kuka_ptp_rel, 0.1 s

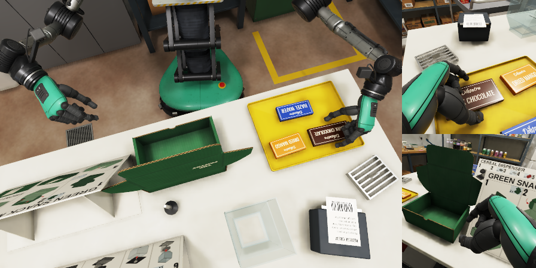R joints 56 42 -13 87 84 -75 3, 608 -229 1057, 3 58 -81, 90 34 27, 17, tips 15 24 124, 15 69 125, 7 43 74, -10 40 66, -21 39 59. L joints 47 44 1 58 70 -71 -1, 628 461 889, 11 -56 -82, -98 -19 1, 49, tips 15 -3 124, 15 -91 125, 6 -44 74, -10 -41 66, -21 -39 59. Torso joints 218. Base. Camera 886 104 1635, -33 -7 -94, 1 100 -8

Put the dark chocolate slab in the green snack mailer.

R: GRIP(17.3)
L: PTP_REL {A1 -0.01, A2 -0.08, A3 -0.01, A4 -0.20, A5 0.00, A6 0.13, A7 -0.18}
L: GRIP(49.0)
